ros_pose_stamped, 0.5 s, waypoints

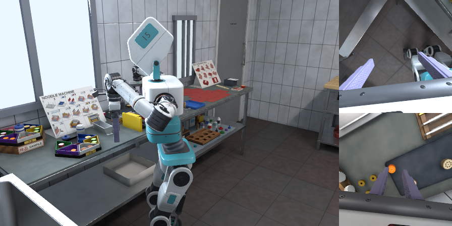R 145 -794 952, -1 1 -100, 99 13 -1, 39. L 300 320 1105, 0 0 -100, 0 -100 0, 128. Base. Camera 250 1572 1626, -15 -93 -32, -99 16 0
right_pose: {position: {x: 0.1445, y: -0.7941, z: 0.9525}, orientation: {x: -0.659, y: -0.752, z: -0.002, w: 0.007}}
right_gripper: {position: 0.0392}
left_pose: {position: {x: 0.3002, y: 0.3200, z: 1.1055}, orientation: {x: 1.000, y: 0.000, z: 0.000, w: 0.000}}
left_gripper: {position: 0.1280}
base: {forward: 0.0000, left: 0.0000, turn_left: 0.000}

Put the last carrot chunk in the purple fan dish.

right_pose: {position: {x: 0.1335, y: -0.8135, z: 0.9231}, orientation: {x: -0.665, y: -0.747, z: 0.000, w: 0.002}}
left_pose: {position: {x: 0.3003, y: 0.3197, z: 1.1059}, orientation: {x: 1.000, y: 0.000, z: 0.000, w: 0.000}}
base: {forward: -0.0001, left: 0.0000, turn_left: 0.000}
